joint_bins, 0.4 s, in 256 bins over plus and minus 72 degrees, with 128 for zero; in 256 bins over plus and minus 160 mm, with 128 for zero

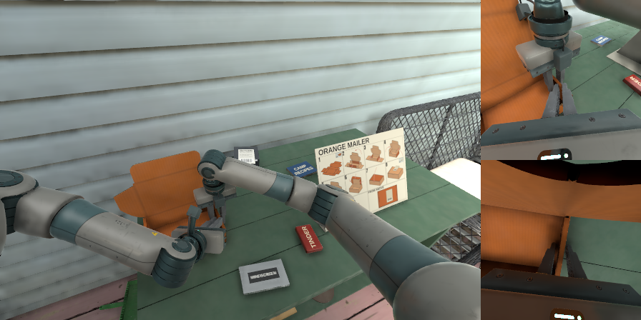R joints 59 17 -66 91 60 -103 53, 608 -44 24, 0 1 -100, 20 -98 -1, 26. L joints 84 19 -118 131 8 -79 114, 553 -37 94, 72 -38 -58, -38 -92 13, 8. Torso joints 711. Base. Camera 141 -20 650, 78 -18 -60, -22 -97 0

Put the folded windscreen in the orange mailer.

140 131 122 133 141 127 135 51 148 146 136 124 200 144 115 58 129 128 128 128
